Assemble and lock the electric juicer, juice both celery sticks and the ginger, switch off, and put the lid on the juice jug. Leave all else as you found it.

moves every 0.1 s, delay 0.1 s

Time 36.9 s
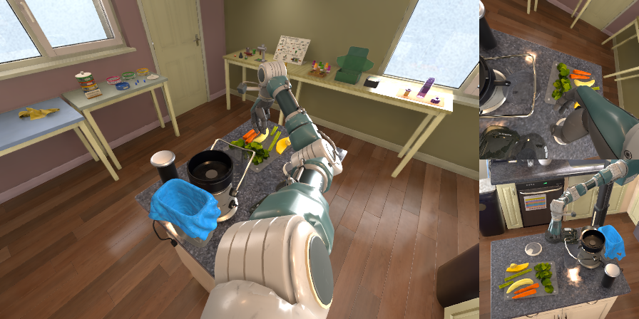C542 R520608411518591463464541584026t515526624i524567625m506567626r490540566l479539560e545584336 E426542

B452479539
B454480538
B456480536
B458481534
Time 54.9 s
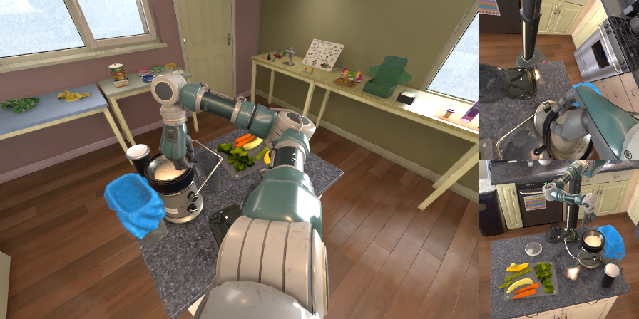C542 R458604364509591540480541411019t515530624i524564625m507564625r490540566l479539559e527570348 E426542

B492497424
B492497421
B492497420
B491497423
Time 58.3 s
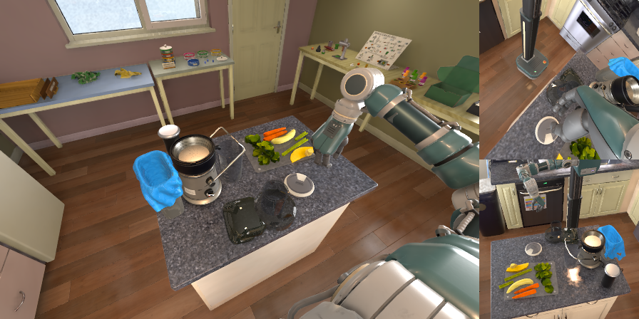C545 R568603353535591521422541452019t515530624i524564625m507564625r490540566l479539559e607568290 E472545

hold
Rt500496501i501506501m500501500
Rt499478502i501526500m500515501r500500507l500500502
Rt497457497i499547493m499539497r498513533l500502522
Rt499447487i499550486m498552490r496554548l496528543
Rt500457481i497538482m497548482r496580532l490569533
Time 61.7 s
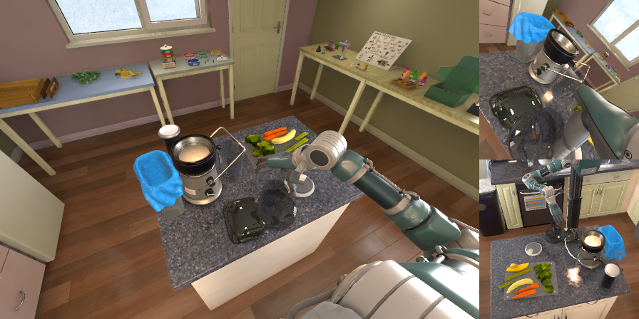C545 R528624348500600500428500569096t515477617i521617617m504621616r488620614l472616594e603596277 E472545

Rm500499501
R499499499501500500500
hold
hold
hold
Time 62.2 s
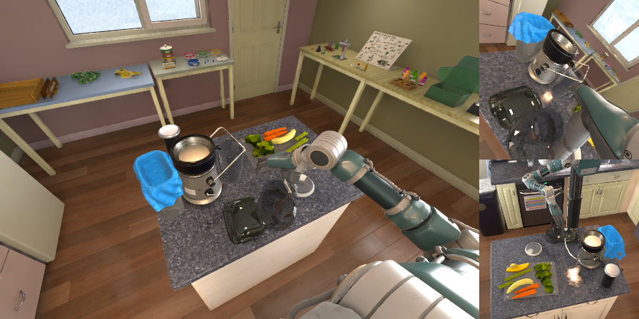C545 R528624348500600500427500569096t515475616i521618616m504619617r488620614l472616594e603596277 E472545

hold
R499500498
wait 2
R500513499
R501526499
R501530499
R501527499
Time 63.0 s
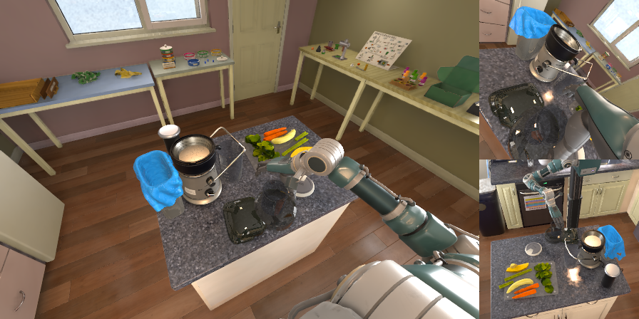C545 R528631348500600500427500569096t515475616i521618616m504619617r488620614l472616594e602598275 E472545

R500522499
R499516499
R499509499
hold
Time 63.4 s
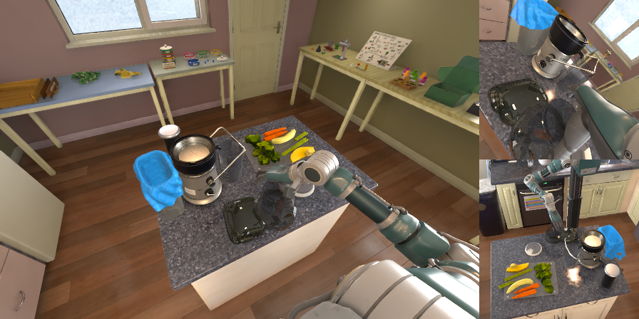C545 R528640348500600500428500569096t515475616i521618616m504619617r488620614l472616594e601601272 E472545

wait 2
Rt500504503i500495504m500495504r500495504l500495504
Rt500505503
Ri500493504m500495503r500494504l500495504
Ri500491505m500494503r500493504l500495504
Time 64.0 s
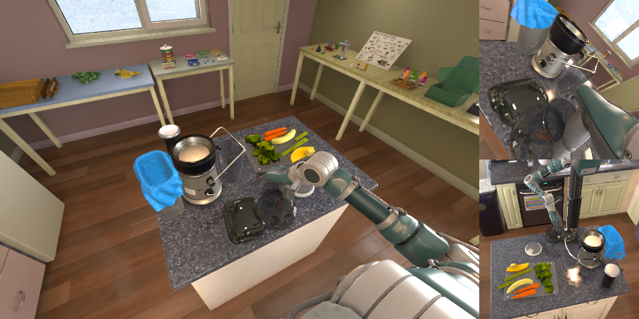C545 R528640348500600500428500569096t515478618i521615619m504615620r488616617l472612597e601602272 E472545

Rt500501501i500492504m500495503r500493503l500495503
Rt500501501i500493503m500495503r500494503l500495503
Rt500502501i500495502m500495502r500495502l500496503
Rt500506503i500496501m500495501r500496501
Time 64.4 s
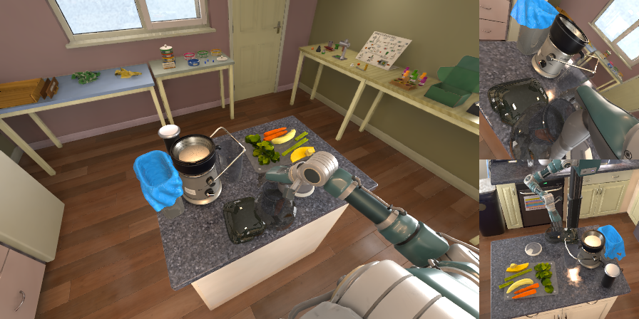C545 R528640348500600500428500569096t515481619i521606624m504609624r488608621l472605601e601602272 E472545

Ri500496501m500495501r500495500
Rt500505502i500494500m500495500r500496500l500498501
Rt501505502m500495500r499496500
Ri500496500m500495500r499495500
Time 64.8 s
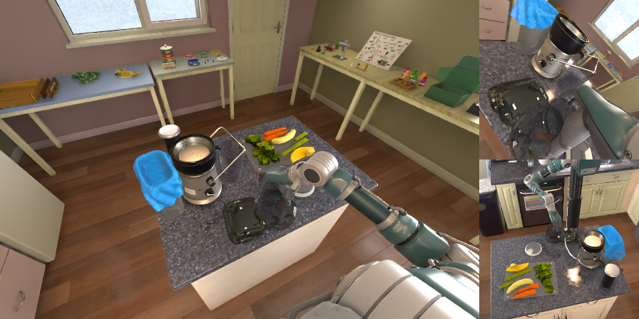C545 R528640348500600500428500569096t515487622i521599626m504603625r488602622l472602603e601602272 E472545

Rt500502501i500495500m500494500l500501500
Rt500504501m500495500r500495500
Ri500496500m500495500r500495500l501500500
Ri500501500m500495500r500495500l501496502
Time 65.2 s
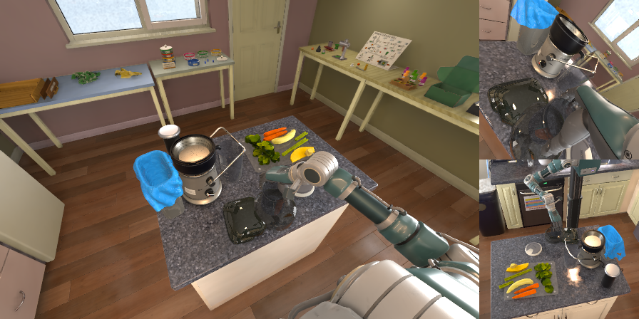C545 R528640348500600500428500569090t515490623i521593625m504596625r487596622l471602603e601602272 E472545

Rt500511502i500496500m500498500r500494500l500494503
Rt500531503i500485501m500493500l500490504
Rt501548499i500476499m500487499
Rt502551496i499472498m500484499r501492500
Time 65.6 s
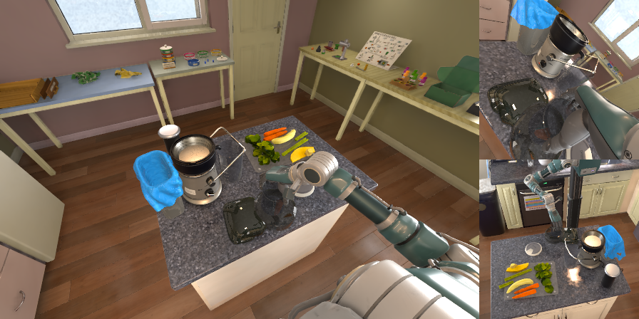C545 R528640348500600500428500569083t515496625i521592625m504595625r487591622l472594607e601602272 E472545

Rt502548495i499470498m500481499l499500500
Rm500481498
Rt501547495r501491500
hold
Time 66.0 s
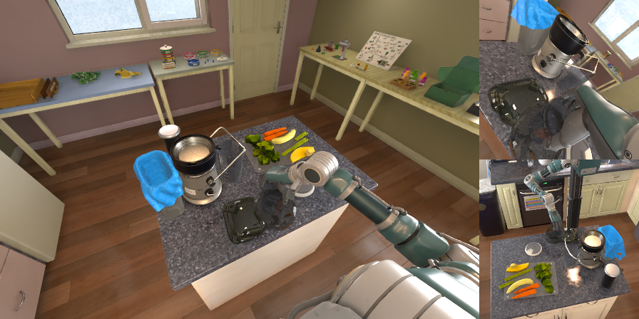C545 R528640348500600500427500569079t516500625i521592625m504595625r487591622l472587610e601602272 E472545

hold
R499492499
R499482499
R499468500
R499458499
R498449500501500501500t499547495m501481498
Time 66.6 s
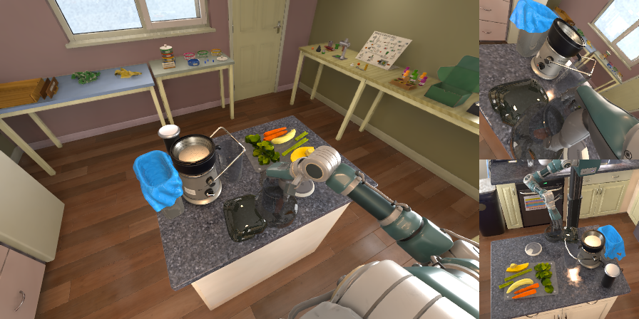C545 R528631348500600500428500569079t516500625i521592626m504595625r487591622l472587610e603597275 E472545

R497445500502500502500
R497444501503500503500
R497443502503500503500
R496443503504500503500
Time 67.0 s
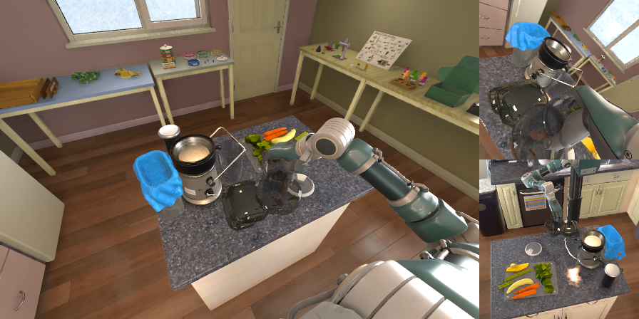C545 R527609349497600504428496569079t515500625i521592626m504595625r487591622l472587610e604590282 E472545

R495444504505500504500
R494447505505500505500
R493452506506500506500e502481511
R489465509510500509500e500494504
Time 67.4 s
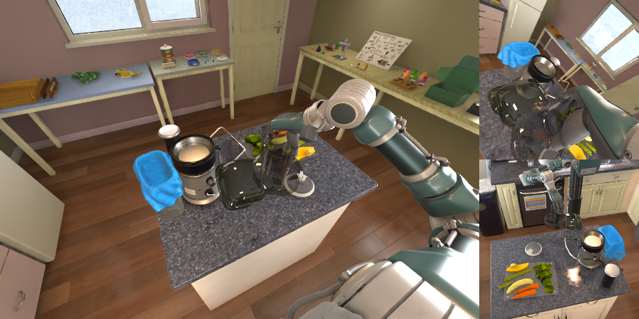C545 R525588351493599509428488568079t515500625i521592626m504595625r487591622l472587610e604582288 E472545

R485479513513500511500
R481488516514500512500
R478491518515500513500
R473491520515499513500
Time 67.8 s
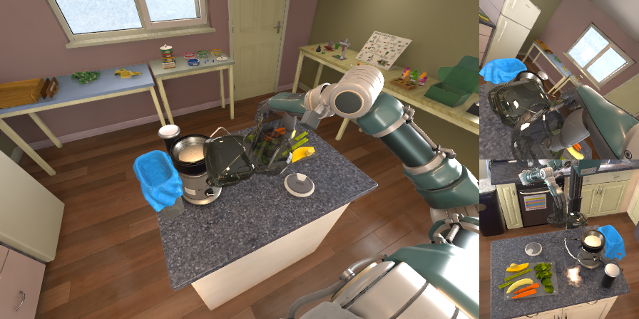C545 R518577359477593528432464564079t515499625i521592626m504595625r487591622l472588610e603583290 E472545

R468491521515498512500
R463489521513496510500
R461488521511494507500e488491523
R462487519508494504500e477504529
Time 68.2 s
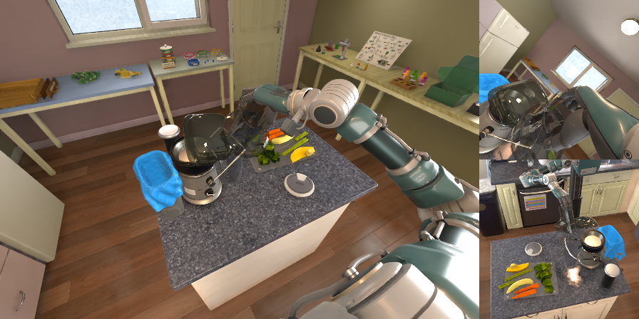C545 R506574368464583542436445554079t515499625i522592626m504595625r487591622l472588610e601582293 E472545

R463488515505494501500e464521532
R463489512502494499500e458524533
R459487511498493495500e449516538
R454485510495493491500e441501543
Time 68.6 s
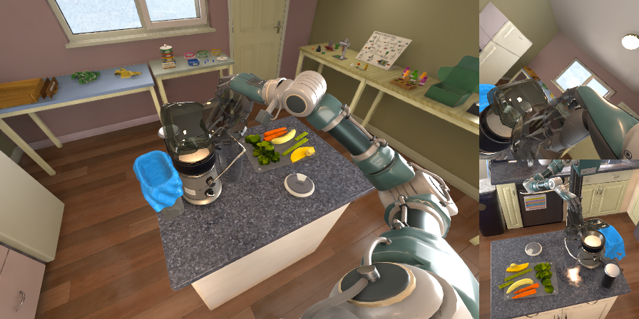C545 R491570375459580544433441544079t515499625i522592626m504595625r487591622l472588610e587587307 E472545

R452485508492493489500t502546495i498471497r502491500l500502499
R456488505489493488500
R463492502488494488500
R468496501487495488500
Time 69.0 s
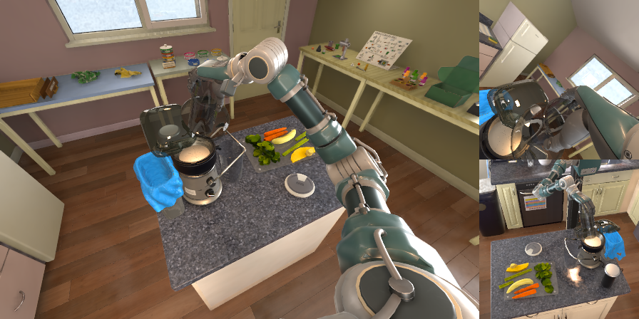C545 R472566379469590529420458543079t515499625i521591626m504594625r488591622l473587610e563583324 E472545

R471499500487496488500
R471500499487496489500
R472503498487496489500
R474508498487497489500
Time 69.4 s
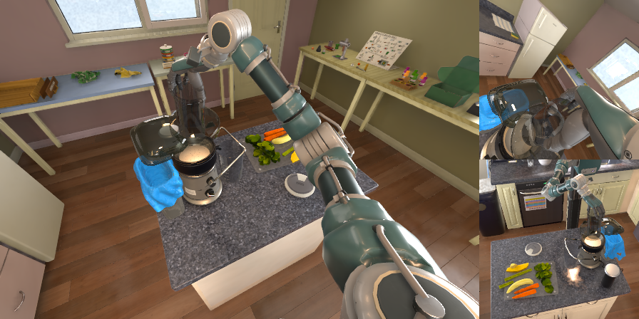C545 R460567379485598508411483543079t515499625i521591626m504594625r488591622l473586610e543573331 E472545

R482513498490498492500
R491518498495499496500
R499519498
R501517498
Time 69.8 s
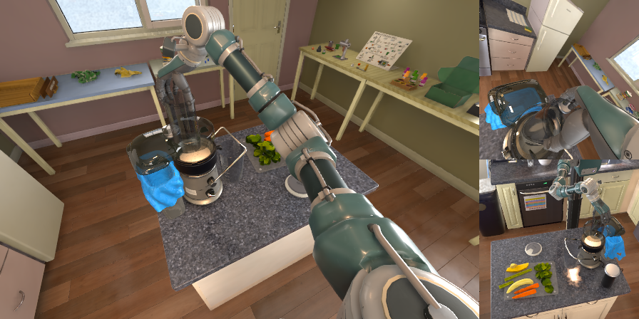C545 R453573379497600493409500540079t515499625i521591626m504594625r488591622l473586610e532569333 E472545

R500509498500500501500
R498503498
hold
hold
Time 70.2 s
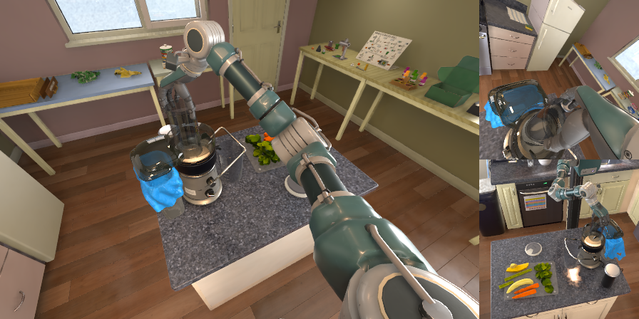C545 R453578379497600493409500540079t515499625i521591626m504594625r488591622l473586610e532572332 E472545

hold
hold
hold
hold
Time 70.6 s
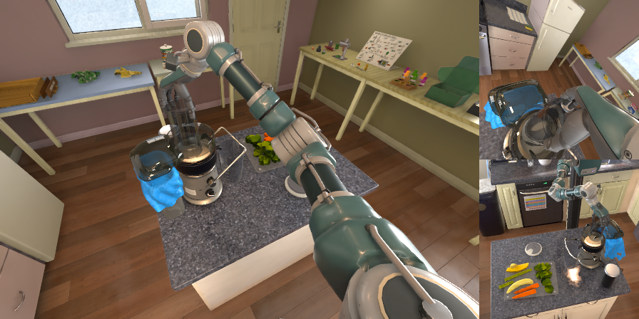C545 R453578379497600493409500540079t515499625i521591626m504594625r488591622l473587610e532572332 E472545

R500498497
hold
hold
Rt503546495m501482498r501491500
hold
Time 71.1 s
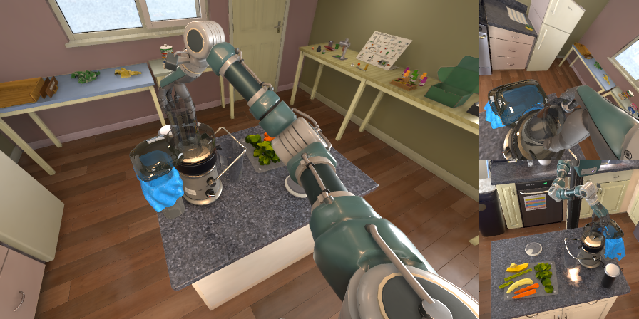C545 R453578379497600493409500540079t515499625i521591626m504594625r487591622l473587610e533572332 E472545

hold
R499501498
R498506498501501500500
R498510498502501499500
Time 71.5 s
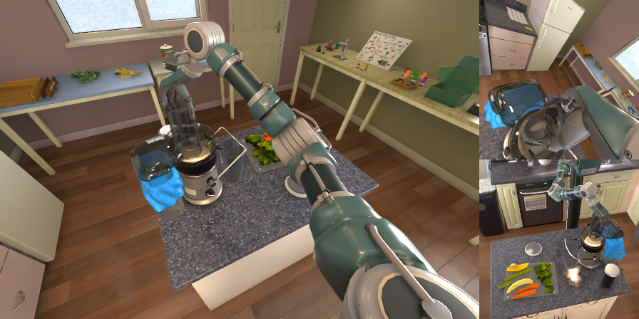C545 R452580379497600493409500541079t516499625i521591626m504594625r487590622l473587610e533573332 E472545

R498511498
R499509498
R499508497
R500507498t500546495
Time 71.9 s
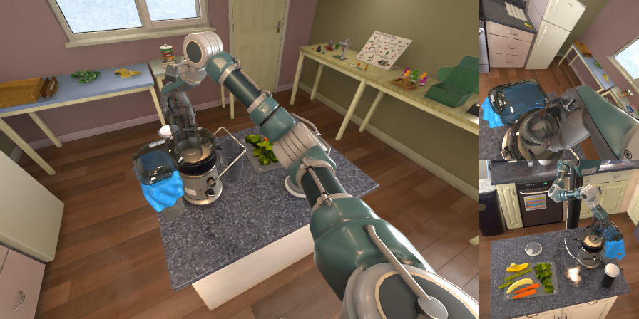C545 R452584379498600495409500541079t516499625i521591626m504594625r487590622l473587610e533575331 E472545

R500506498
hold
hold
R499501500
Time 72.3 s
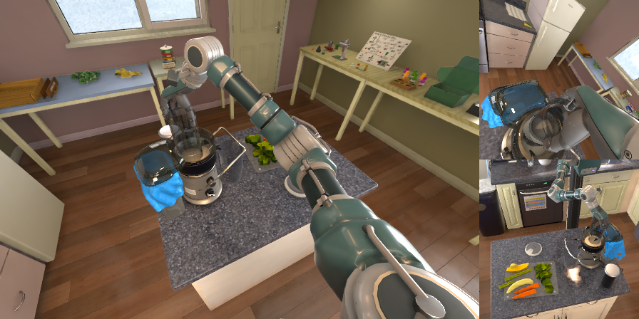C545 R452585379497600496409499541079t516499625i521591626m504594625r487590622l473587610e534577332 E472545

R499499499
R499497499
R499495499
R499497499500499500500
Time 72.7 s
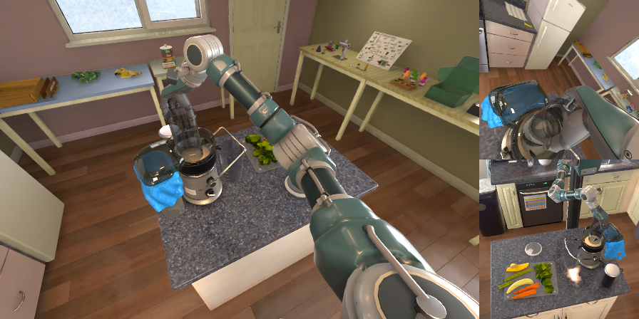C545 R452585379498600495409500541079t516499625i521591626m504594625r487590622l473588610e534576332 E472545

R499499498
R499501497
R499502498
R499504498
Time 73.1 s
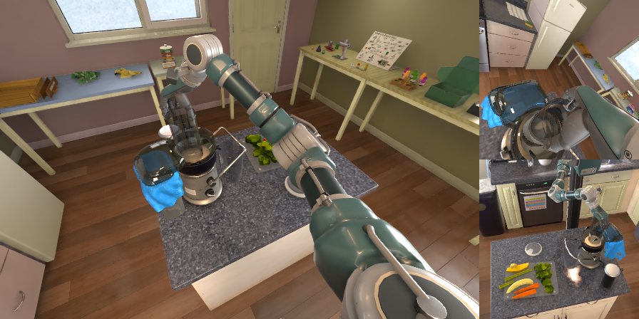C545 R452585379498600495409500540079t516498625i521591626m504594625r487590622l473588610e533576332 E472545

R499505499
hold
R499505500499500500500
hold
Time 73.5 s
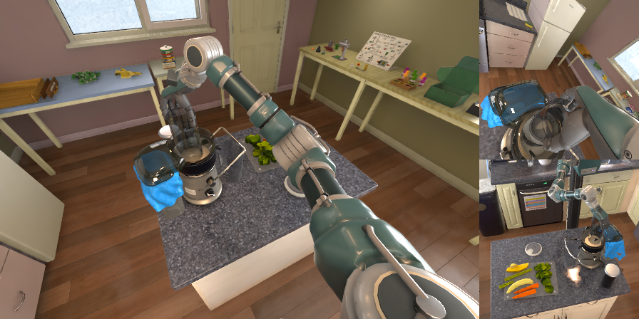C545 R451585380497600496409499540079t516498624i521590626m504593625r487590622l473588610e533576332 E472545

hold
R498503501499497500500
R498501502499494500500
R497502501499495500500t499547496m501484499
R496502499
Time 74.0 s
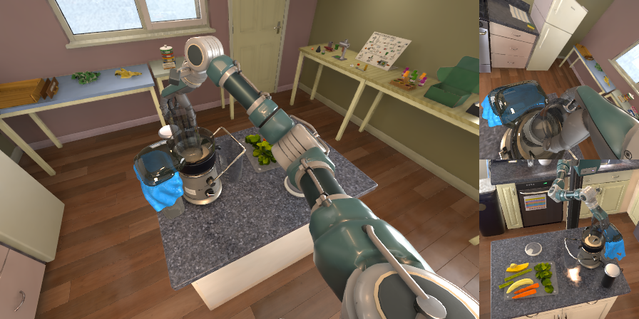C545 R451585380497600495407499537079t516498624i521590626m504593625r487589622l473588610e532576332 E472545

R495502497500505500500
R495503497500511500500
R497503497500509501500
R499503497500503501500
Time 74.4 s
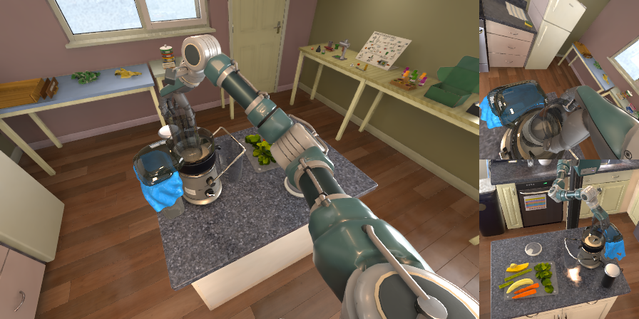C545 R450585380498600495410500543079t515497624i521590626m505593625r487589622l473588609e532576332 E472545

R502502497499494501500
R503502497499488500500
R502502497499490500500
R501502497499497500500
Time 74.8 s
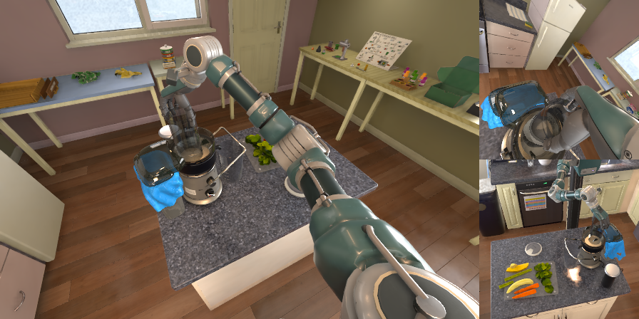C545 R451585379497600495408499539079t515498624i521590625m504593625r487589622l473588609e533576332 E472545

R500502498500505500500
R499502499500511500500
R500502501499509500500
R501502502499503499500
